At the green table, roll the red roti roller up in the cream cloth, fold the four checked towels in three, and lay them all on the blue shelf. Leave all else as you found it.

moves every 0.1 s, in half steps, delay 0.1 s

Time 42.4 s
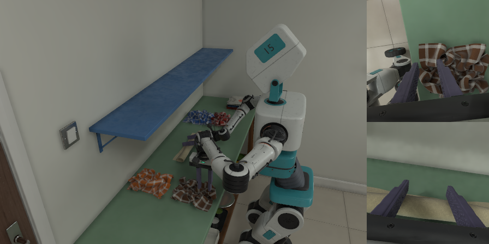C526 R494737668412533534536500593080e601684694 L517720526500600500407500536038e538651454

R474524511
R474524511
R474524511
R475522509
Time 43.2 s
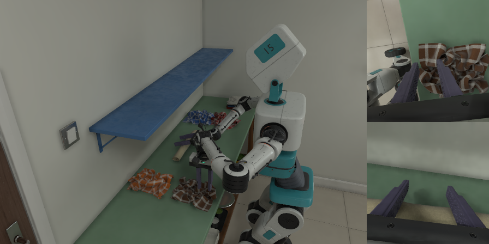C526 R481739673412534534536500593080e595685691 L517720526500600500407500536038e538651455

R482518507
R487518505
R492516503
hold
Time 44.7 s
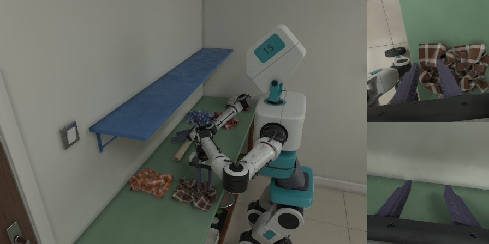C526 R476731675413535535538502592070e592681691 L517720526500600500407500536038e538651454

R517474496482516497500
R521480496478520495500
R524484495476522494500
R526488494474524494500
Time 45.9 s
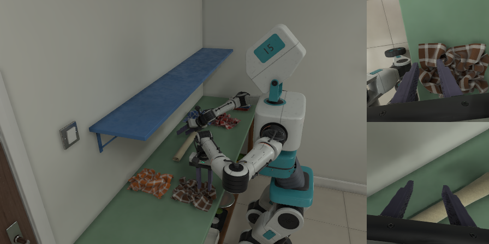C526 R489725672438565544576536554061e589677691 L517720526500600500407500536038e538651455

R512504497478520495500
R514506497480518496500
R512504497480518496500
R512504497478520495500
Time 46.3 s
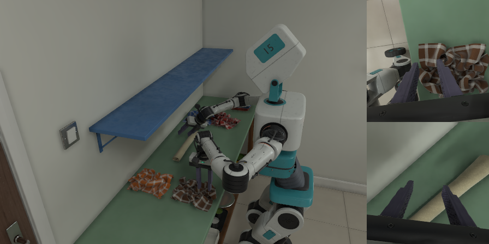C526 R492726671447574541584541535061e588678690 L517720526500600500407500536038e538651455

R511506494478520495500
R510506496478518495500
R508504497478518495500
R508504497478520495500
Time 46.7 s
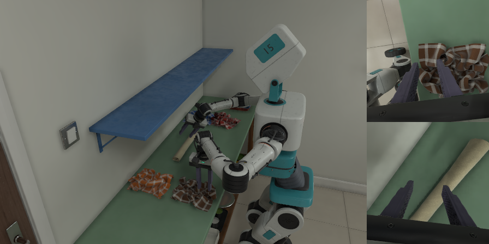C526 R495727670455582535589542516061e587678689 L517720526500600500407500536038e538651454

R506506496480520496500
R504506495480518496500
R503508497478518495500
R503512497478520495500
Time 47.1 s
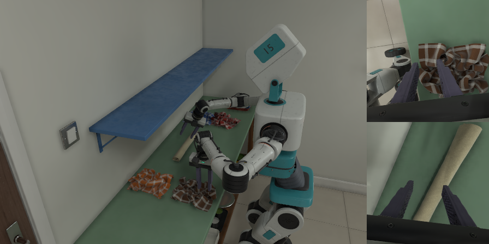C526 R496728669462588527591540496061e586679688 L517720526500600500407500536038e538651454

R502518494478520495500
R502522494480518496500
R501520498482516497500
R501518498484516497500
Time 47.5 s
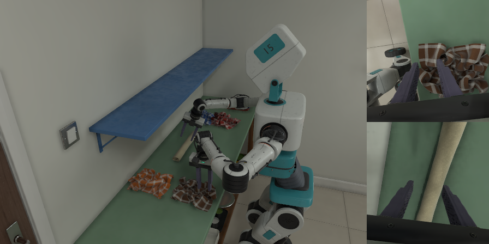C526 R496732668469593518591535476061e585681687 L517720526500600500407500536038e538651454

R502516496486512498500
R502512496490508498500
R500506500
hold
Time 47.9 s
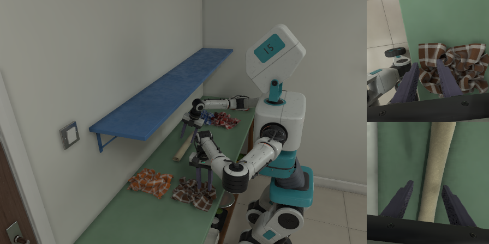C526 R497735668471595511589531466061e586683686 L517720526500600500407500536038e538651454

R500500500500500500500
hold
R502500501499500502492
R505504498502500505500
R509510495504500510500
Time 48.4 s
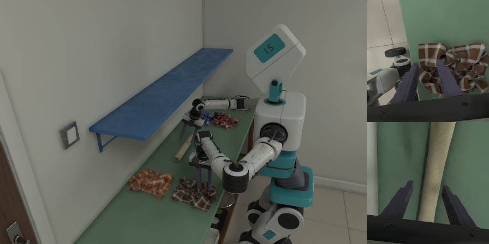C526 R497735668470595511588532466061e586683686 L517720526500600500407500536038e538651454

R507516494504500510500
R503520497502500510500
R498524499
R495524502
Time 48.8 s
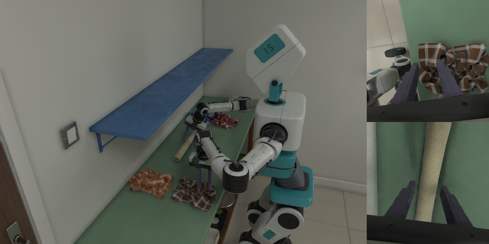C526 R498739667464592514586539467053e590686688 L517720526500600500407500536038e538651454

R492522503
R492514503
R495506502
hold
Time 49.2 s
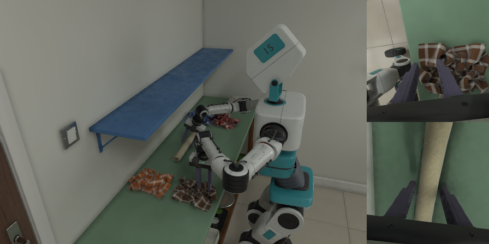C526 R496743667464592514586539467053e590687687 L517720526500600500407500536038e538651454

hold
R500500500500500500460
R500500500500500500460
R500500500500500500460
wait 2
R500500500500500500462
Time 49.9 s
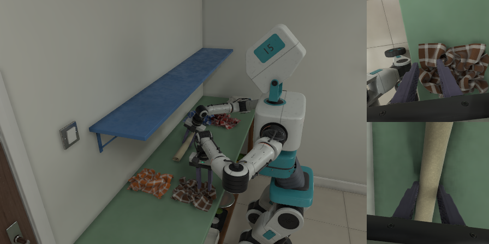C526 R496743667464592514586539467038e590688687 L517720526500600500407500536038e538651454

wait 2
R508480497
R518458494
R531444489
R544440484500502500500
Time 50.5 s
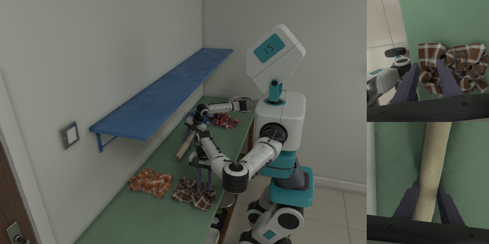C526 R498739667463592514586539467038e591686688 L517720526500600500407500536038e538651455

R562444476
R575450471e530480526
R580454469
R580454471
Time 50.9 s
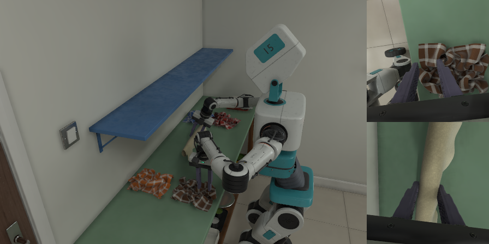C526 R511727662463592514585540466038e596683693 L517720526500600500407500536038e538651454

R567450474
R552442481
R539430484500500500500e495460511
R531420487501500503500e495434517
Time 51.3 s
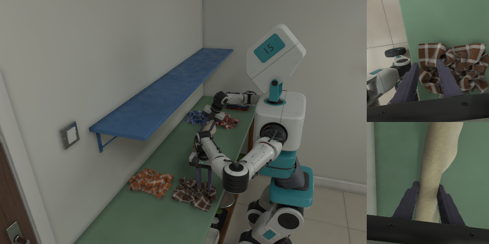C526 R525716656463592514585540466038e600679696 L517720526500600500407500536038e538651454

R526412489503500503500e498414521
R523408492502500505500e502406516
R518404493502500505500e506402511 Le500502500
R513402495502500505500e505410504
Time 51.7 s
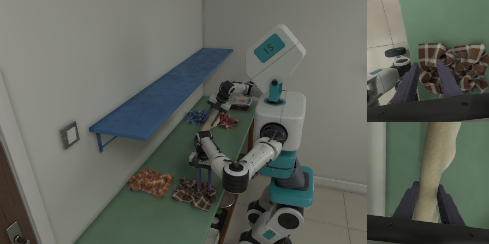C526 R531697654460590516584543467038e600662700 L517720526500600500407500536038e538651455

R506402496501500507500e505420498
R503406499501500507500e509426495
R499408502502500505500e509430493
R497408501502500505500e511430489
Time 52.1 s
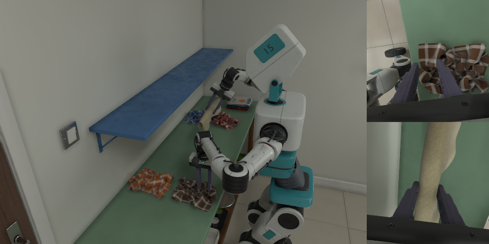C526 R533676653456588517582548468038e602644700 L517720526500600500407500536038e538652454

R495408502504500506500e514430487
R493408501503500508500e513436484
R490416502501500507500e509448484
R490428502502500505500e511450483
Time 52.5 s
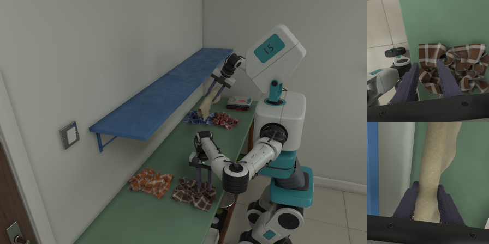C526 R532656653452586519580552469038e604629697 L517720526500600500407500536038e538652454

R492444503e508464486
R494458504500500504500e502480490
R497478503501500503500
R497492501
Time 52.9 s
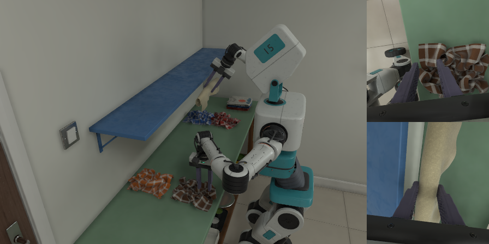C526 R531643654450584519578554469038e605621694 L517720526500600500407500536038e538652454

hold
hold
hold
hold
R500490500e502492501 L500490500e500486500
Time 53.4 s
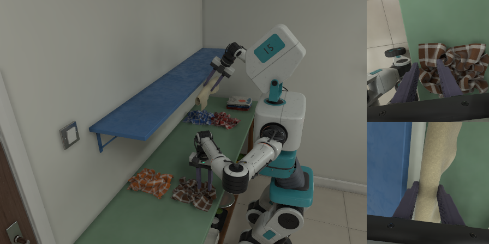C526 R530642654449584520578554469038e605620694 L517720526500600500407500536038e538652454

R502474501e502476501 L500476500e500470500
R503458499e500462500 L500460500e500460500
R501450498e499456497 L500450500e500456500
R500452500e499458497 L500452500e500460500
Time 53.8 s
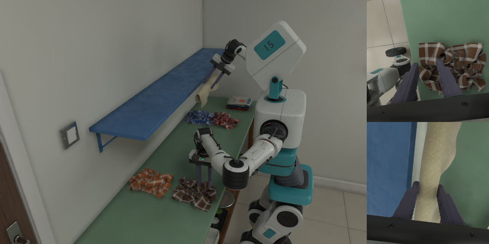C526 R530637654449584520578554469038e605616693 L517715526500600500407500536038e538646454

R500460500e500462500 L500462500e500464500
R500462500e500462500 L500464500e500462500
R500462500e502462501 L500462500e500462500
R500464500e502462501 L500464500e500462500
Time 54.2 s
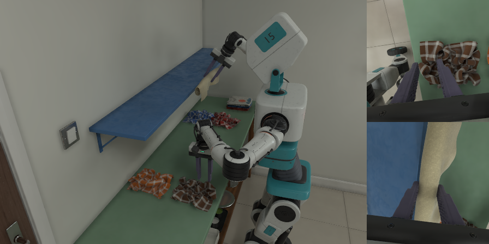C526 R530628654449584520578554469038e605607693 L517705526500600500407500536038e538638455

R500474500e502468505 L500476500e500464500
L500490500
hold
hold
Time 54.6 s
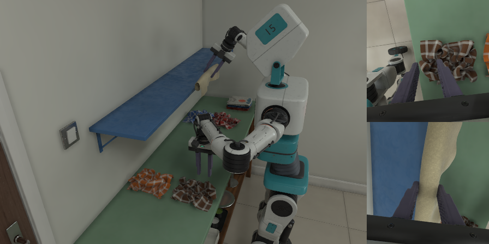C526 R530622654449584520578554469038e605600694 L517700526500600500407500536038e538631455

hold
hold
hold
hold
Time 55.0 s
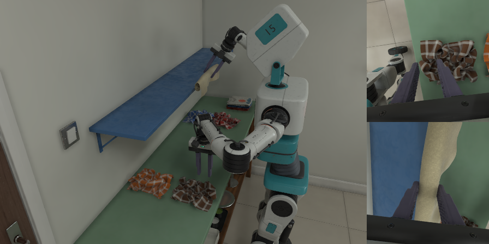C526 R530623654449584520578554469038e605601694 L517700526500600500407500536038e538631454

hold
hold
hold
R482488506501500503500
R461478514502500505500
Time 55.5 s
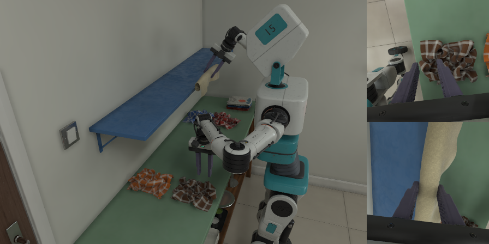C526 R530622654449584520578555469038e605601694 L517700526500600500407500536038e538631454

R444474520501498507500
R433472524503498508500
R425476529504500510500
R420484529504500510500e477498488
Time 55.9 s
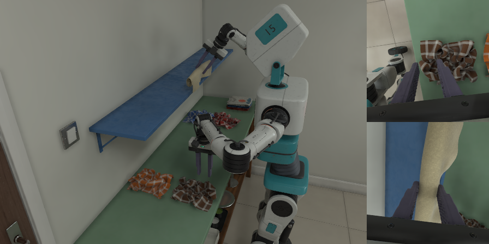C526 R517617659445581521576558471038e600600691 L517700526500600500407500536038e538631454

R416492529503500512500e477500488
R415494531503500512500
R415496531505500513500
R415496531505500513500
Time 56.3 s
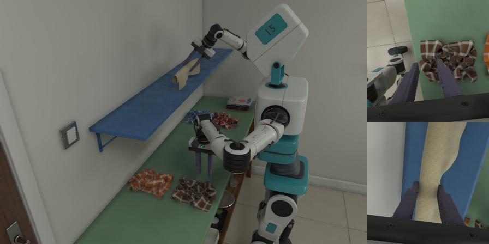C526 R499615666440576523571565472038e594600688 L517700526500600500407500536038e538631454

R415496531504500510500
R415496531504500510500
R415500531504500510500
R418504530502500510500e465506474
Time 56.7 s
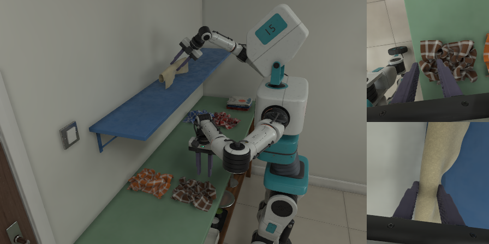C526 R481615673435571525567570475038e586602684 L517700526500600500407500536038e538631455

R426510525503500508500e468506473
R436512523503500508500e471510477
R451512518
R464508513500500504500
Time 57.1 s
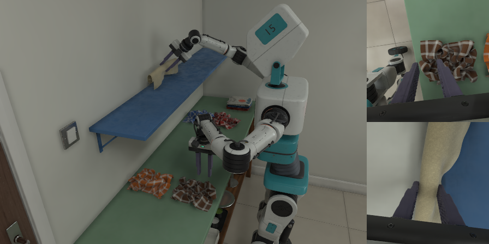C526 R465618679432568527563573476038e578604678 L517700526500600500407500536038e538631455

R482510506
R498516499500500500500
R505522498498500495500
R508528497497500492500
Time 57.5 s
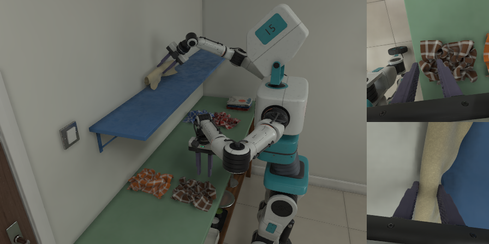C526 R462621680431568527563574476038e576606677 L517700526500600500407500536038e538631455

R513530495496500490500
R518532493497500488500
R523528492495500487500
R525526491494500484500
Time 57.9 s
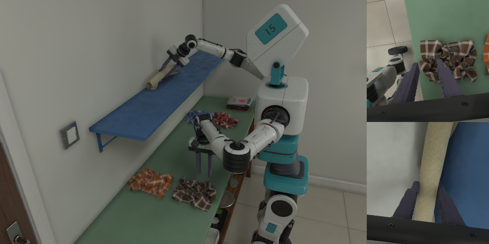C526 R465628679437574524569567474038e575608677 L517700526500600500407500536038e538631454

R526522489494500484500
R523516488495500487500
R518510493496500490500
R515506495497500492500
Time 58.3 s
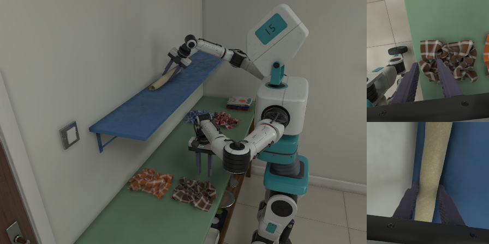C526 R470632677445581521575559471038e575608677 L517700526500600500407500536038e538631454

R510506496
hold
hold
hold
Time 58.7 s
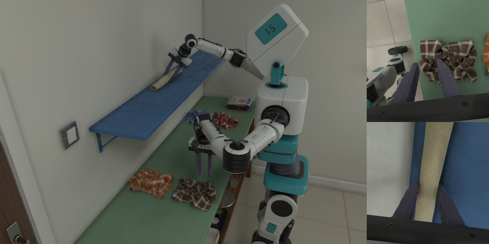C526 R471632677446582520576557471038e575608677 L517700526500600500407500536038e538631454

hold
R503502499499500497510
R500498500499500497516
R497496501
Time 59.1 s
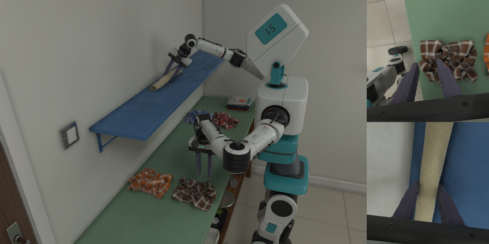C526 R471632677447582520577557470038e575608676 L517700526500600500407500536038e538631454

R495494502
R497496501
R497500501
R500494500
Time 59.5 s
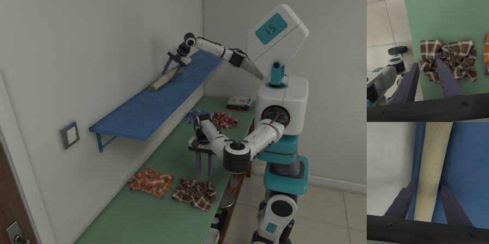C526 R471631677447583520577556470054e574607675 L517700526500600500407500536038e538631454

R507486499
R515476495
R520470493
R524462490e513474499
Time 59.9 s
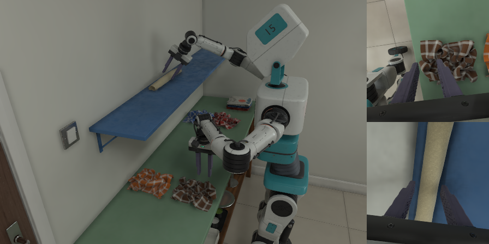C526 R473627676447583520577556470054e574606675 L517700526500600500407500536038e538631454

R531456489
R539458486
R539466486
R525480491
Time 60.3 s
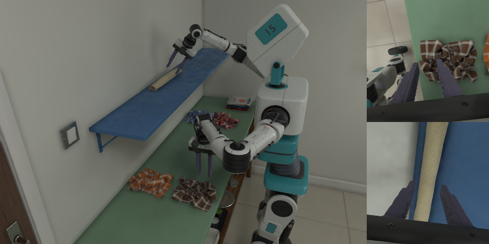C526 R480619673447582520577557470054e578601676 L517700526500600500407500536038e538631454

hold
hold
hold
R523502488501500498471 L500500500500500500493
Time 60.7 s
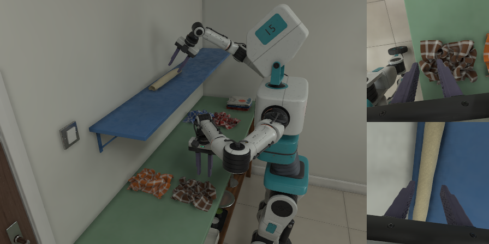C526 R482617673447583520577556470054e580600677 L517700526500600500407500536038e538631454

R548502475
R569500464499500497500 L499500497
R580504456498500495500e536494528 L499502497
R580506449498500495500e534492523
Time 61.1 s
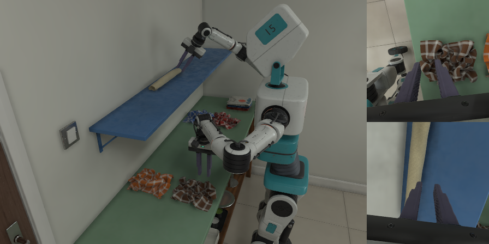C526 R493617666448583520578556470025e584600681 L516700526500600500407500536031e539631454

R580510445497500492500e526494515 L499504497
R575512445497500492500 L499506497
R566514446497500492500
R558518444496500490500e514480497 L501504498
